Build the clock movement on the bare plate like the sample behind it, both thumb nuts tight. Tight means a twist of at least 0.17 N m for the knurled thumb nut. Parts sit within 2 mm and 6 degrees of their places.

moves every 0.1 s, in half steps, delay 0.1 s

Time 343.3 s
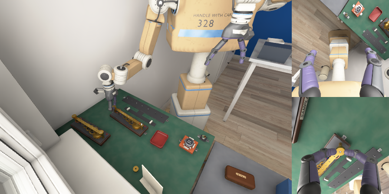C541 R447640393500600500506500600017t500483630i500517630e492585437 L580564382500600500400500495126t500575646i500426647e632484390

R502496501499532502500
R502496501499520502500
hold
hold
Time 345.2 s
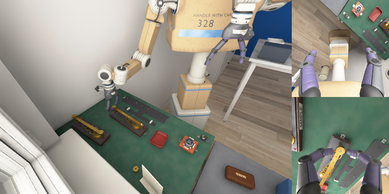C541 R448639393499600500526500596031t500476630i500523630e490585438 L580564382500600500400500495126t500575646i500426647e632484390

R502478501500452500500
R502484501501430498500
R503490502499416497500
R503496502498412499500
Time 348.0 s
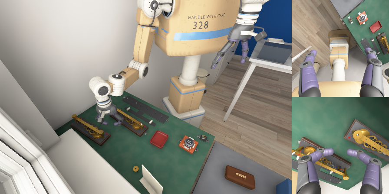C541 R451634356500600500400500509031t500476630i500523630e487586412 L582564378500600500404500470126t500575646i500426647e631484398

hold
hold
hold
R506496499500490500500
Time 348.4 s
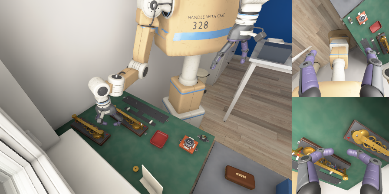C541 R451634356500600500400500510031t500476630i500523630e486586412 L582564378500600500404500471126t500575646i500426647e631484398

R507496493500476500500
R511498486500454500500
R518498479500434500500
R524496470498422499500
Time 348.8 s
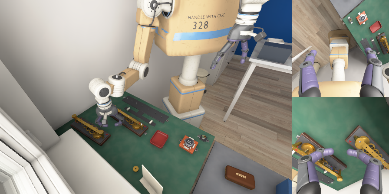C541 R452635354500600500400500491031t500476630i500523630e487586411 L582564378500600500404500471126t500575646i500426647e631484398

R526496467498418499500
R527496465500418500500
R527496465500418500500
R527496465498416499500
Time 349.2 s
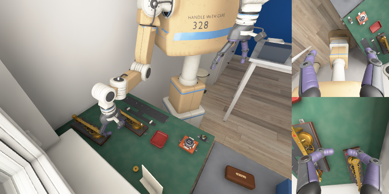C541 R458635346500600500424500435031t500476630i500523630e490586406 L582564378500600500404500471126t500575646i500426647e631484398

R528496463499416497500
R528496463498416499500
R527496465498418499500
R529496466500416500500
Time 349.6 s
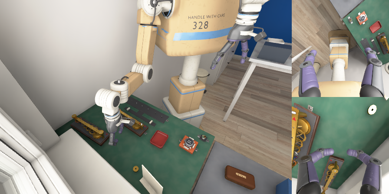C541 R464635337500600500485500401031t500476630i500523630e492585400 L582564378500600500404500471126t500575646i500426647e631484398

R527496465500414500500
R527496465498416499500
R528496463499416497500
R528496463499416497500
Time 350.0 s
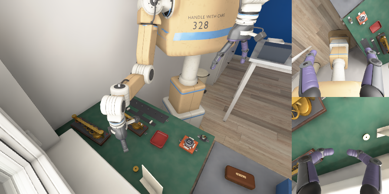C541 R471635329500600500548500412031t500476630i500523630e493582393 L582564378500600500404500471126t500575646i500426647e631484398

R527496465498418499500
R529502466498416499500
R529508466498414499500
R527520465498418499500
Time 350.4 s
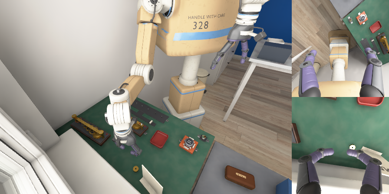C541 R476635321500600500588500452031t500476630i500523630e493578386 L582564378500600500404500471126t500575646i500426647e631484398

R527528465500418500500
R524528470500422500500
R520524477498426499500
R512516484498446499500
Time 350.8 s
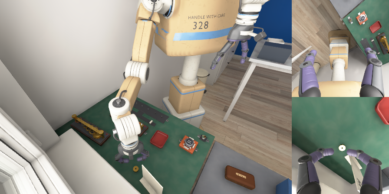C541 R482642313499600501598501519031t500476630i500523630e488572378 L582564378500600500404500471126t500575646i500426647e631484398

R507506493498470499500
R506500499498486499500
hold
hold
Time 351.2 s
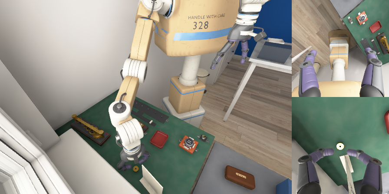C541 R484644311500600501592500539031t500476630i500523630e486568373 L582564378500600500404500471126t500575646i500426647e631484398

hold
R501504503
R502514501
R504524500498500499500
R504530500
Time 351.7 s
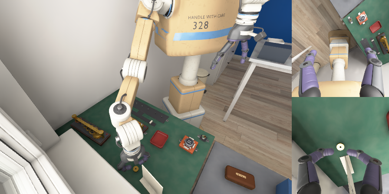C541 R484646310500600501592500539031t500476630i500523630e486567373 L582564378500600500404500471126t500575646i500426647e631484398

R502524501
R502514501
hold
hold
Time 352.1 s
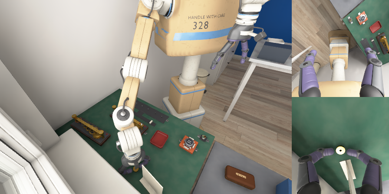C541 R484652310501600500592499539031t500476630i500523630e487564369 L582564378500600500404500471126t500575646i500426647e631484398

hold
hold
hold
R503494507
hold
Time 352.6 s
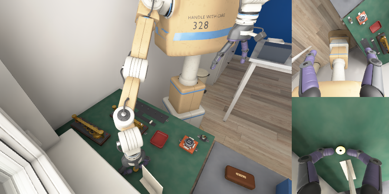C541 R484653309500600500592500539031t500476630i500523630e487564369 L582564378500600500404500471126t500575646i500426647e631484398

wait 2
Rt500506500i500495500
R503494507
Ri500495500
Rt500502500i500495500
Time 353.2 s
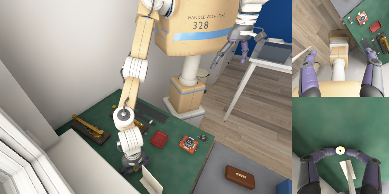C541 R484653310500600500592500539023t500481630i500520630e487564370 L582564378500600500404500471126t500575646i500426647e631484398

Rt500502500i500495500
Rt500498500i500499500
R501494506t500500499i500497498
Rt500501498i500496497
Rt500504498i500495498
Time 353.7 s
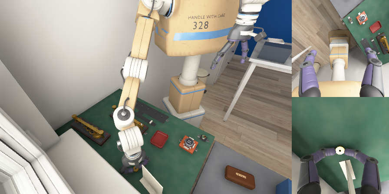C541 R484653310500600500592500539019t500481630i500516630e487565370 L582564378500600500404500471126t500575646i500426647e631484398

hold
hold
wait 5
R502492504
R502486504
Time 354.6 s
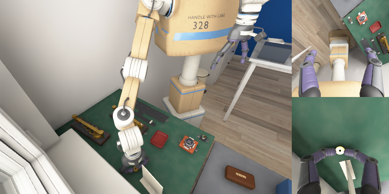C541 R484653310500600500592500539018t500482629i500516630e487565370 L582564378500600500404500471126t500575646i500426647e631484398

R504474509498506499500
R504460519500518500500t500503499i500494497
R509448534500536500500
R510440551500560500500e538556560
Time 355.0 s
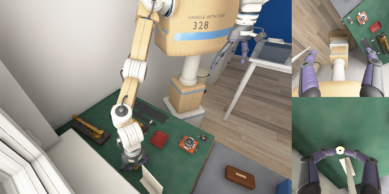C541 R484648311500600499594500533017t500482629i500516630e486568374 L582564378500600500404500471126t500575646i500426647e631484398

R510442573500578500500
R511448590503588499500
R510458599504592500500
R512472600504592500500
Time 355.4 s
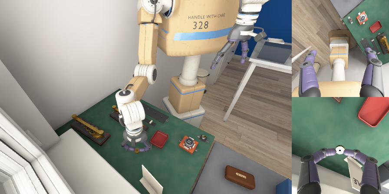C541 R486638323500600498599499489017t500482630i500515630e499581390 L582564378500600500404500471126t500575646i500426647e631484398

R513484599502592501500
R513492599502594501500
R513496591503592499500
R511498579503586499500
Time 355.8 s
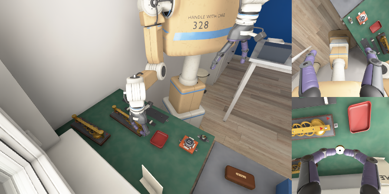C541 R488632347500600498562499422017t500482630i500515630e510587409 L582564378500600500404500471126t500575646i500426647e630484398

R509500560502568501500
R506504542502546501500
R504506524502526501500
R501506510
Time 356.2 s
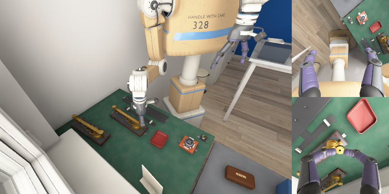C541 R489633360499600500516500401017t500482630i500515630e513588422 L582564378500600500404500471126t500575646i500426647e630484398

R501502503501502498500
R502498501
hold
hold
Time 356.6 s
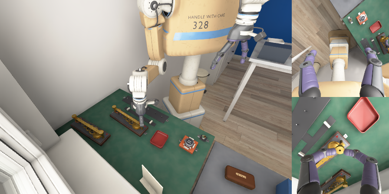C541 R489634361500600500511500401017t500482630i500515630e512588422 L582564378500600500404500471126t500575646i500426647e630484398

hold
hold
R500500500
hold
hold
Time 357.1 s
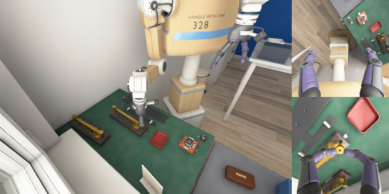C541 R489635360500600500511500401017t500482630i500515630e512588422 L582564378500600500404500471126t500575646i500426647e630484398

hold
R502496501
R504496498t500505498i500494498
hold
hold
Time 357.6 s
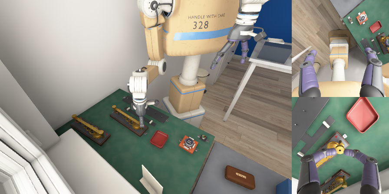C541 R489635360500600500511500401017t500482630i500516630e512588422 L582564378500600500404500471126t500575646i500426647e630484398

R502498501
R502502501
R501506503
R501506503
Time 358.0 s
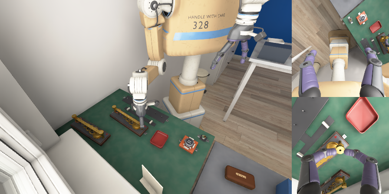C541 R489635359500600500511500401017t500483630i500516631e512588422 L582564378500600500404500471126t500575646i500426647e630484398

R501506503
R501506503
hold
R502498501
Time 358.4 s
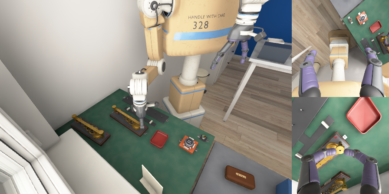C541 R489637360500600500511500401017t500482630i500516631e511588422 L582564378500600500404500471126t500575646i500426647e630484398

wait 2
R502498501499520502500t500506497i500491496
R502498501499546502500i500491495
R502498501500572500500
R502498501500592500500
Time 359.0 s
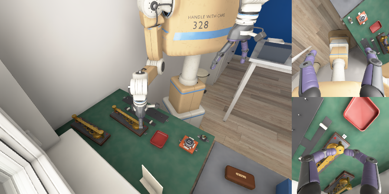C541 R489637360499600500495500400017t500482630i500516631e510588423 L582564378500600500404500471126t500575646i500426647e630484398

R502498501499598502500
R502498501499602502500e487502506
R502498501499602502500
R502498501499602502500
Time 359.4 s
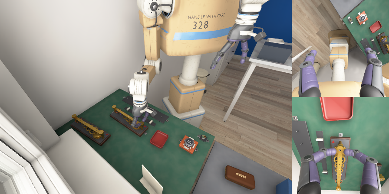C541 R489637360500600501431500428017t500482630i500516631e507589425 L582564378500600500404500471126t500575646i500426647e630484398

R503498499499602502500
R503498499499600502500
R503498499499602502500
R501498498499602502500
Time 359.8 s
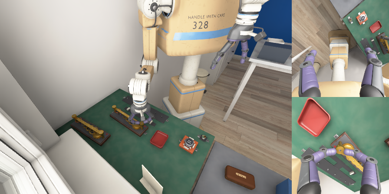C541 R489638360500600501400500496017t500482630i500516631e502589426 L582564378500600500404500471126t500575646i500426647e630484398

R501498498499602502500
R501498498499604502500
R500498500499604502500
R500498500500602500500
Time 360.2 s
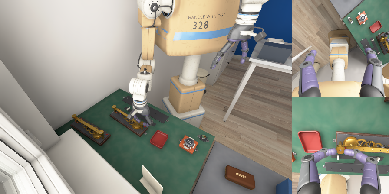C541 R490638360500600501425500567017t500483630i500517631e497589426 L582564378500600500404500471126t500575646i500426647e630484398

R500498500500602500500
R500498500499596502500e489498495
R500498500499558502500
R500496500500522500500
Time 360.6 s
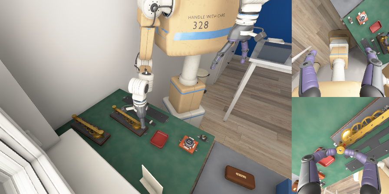C541 R490638360500600501490500599017t500483630i500517631e494588426 L582564378500600500404500471126t500575646i500426647e630484398

R500496500500504500500
hold
R501496503
hold
hold
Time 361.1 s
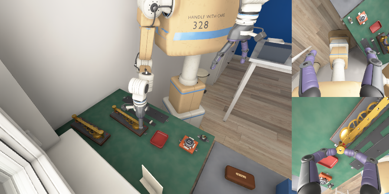C541 R490638360500600500500500600017t500483630i500517631e494588426 L582564378500600500404500471126t500575646i500426647e630484398

hold
R499498502t500504498
R497498501499498502500t500502499i500496498
R497502501499484502500t500499500i500501500
R497508501497466501500t500497500i500503500
R500506500498434499500t500495500i500505500
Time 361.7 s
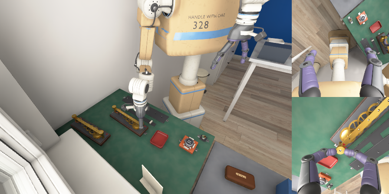C541 R489638360500600500495500600017t500483630i500517630e494588426 L582564378500600500404500471126t500575646i500426647e630484398

R502502501500406500500
R503498502500396500500
R502496504500396500500
R501496503500396500500
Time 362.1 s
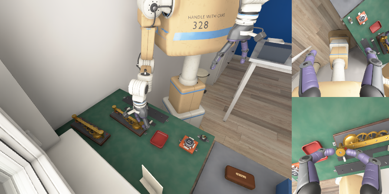C541 R489639359500600500437500578027t500478630i500522631e498589427 L582564378500600500404500471126t500575646i500426647e630484398

R501498503499392497500
R501498503499392497500
R502496504500394500500
R501496503500394500500
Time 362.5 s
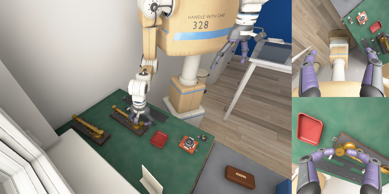C541 R489639360501600500400501509027t500478630i500522631e503589426 L582564378500600500404500471126t500575646i500426647e630484398

R501498503500394500500
R502498501500394500500e523500486
R502496501500392500500
R502496501501394498500
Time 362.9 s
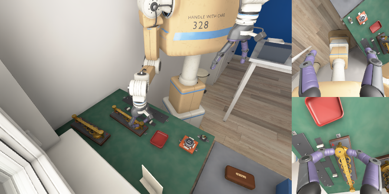C541 R489639360500600500424500435027t500478630i500522631e507589425 L582564378500600500404500471126t500575646i500426647e630484398

R501496503501396498500
R501498503499394497500
R501498503498396499500
R502496501500392500500
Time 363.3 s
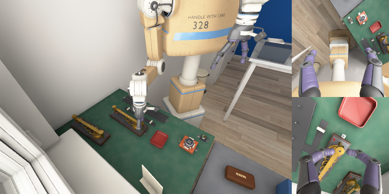C541 R489639360501600501494501400027t500478630i500522631e511588422 L582564378500600500404500471126t500575646i500426647e630484398

R503496502500394500500
R503496502500394500500
R501496503500396500500
R501498503500396500500
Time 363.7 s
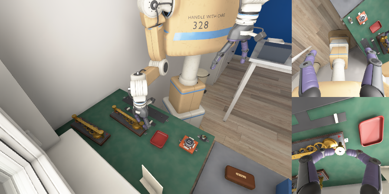C541 R489639360500600500568500427027t500478630i500522631e514588420 L582564378500600500404500471126t500575646i500426647e630484398

R501498503500394500500
R501496503500394500500
R502496501500392500500e500498493
R501496503500392500500e494500501
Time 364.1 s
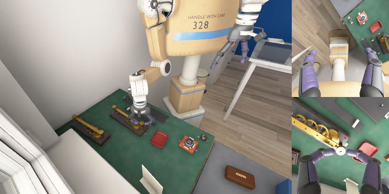C541 R489639360500600500600500497027t500478630i500522631e517587417 L582564378500600500404500471126t500575646i500426647e630484398

R501496503500402500500
R501496503500440500500
hold
R502498504500496500500
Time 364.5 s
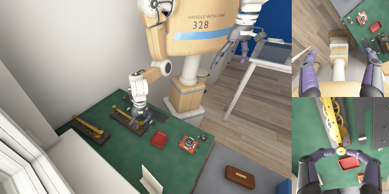C541 R489639360500600500582501558027t500478630i500522631e517587416 L582564378500600500404500471126t500575646i500426647e630484398

hold
hold
Rt500506500i500495500e492502505
R503494502
